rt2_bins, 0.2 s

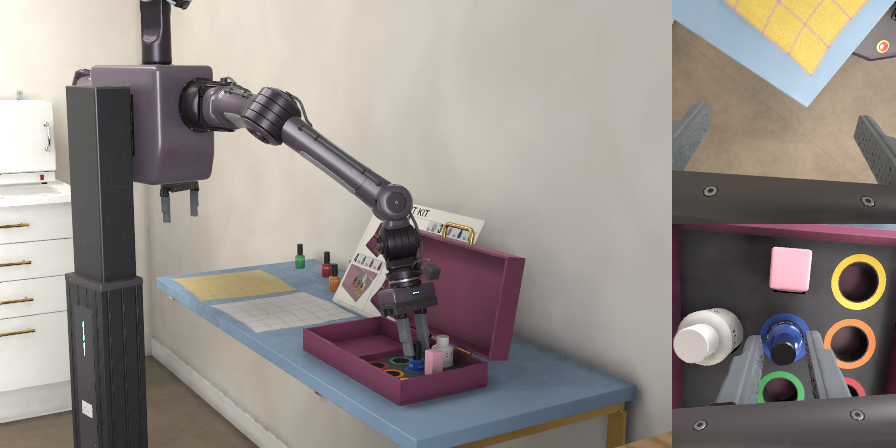R 117 -759 68, -2 -26 -97, -100 9 -1, 32. L 296 269 181, 0 0 -100, -96 -27 0, 110. Base. Camera -1158 -1817 607, 70 70 -18, 71 -71 0

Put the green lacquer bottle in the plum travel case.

0 130 131 145 128 128 128 182 128 128 128 128 128 128 0 128 128 128
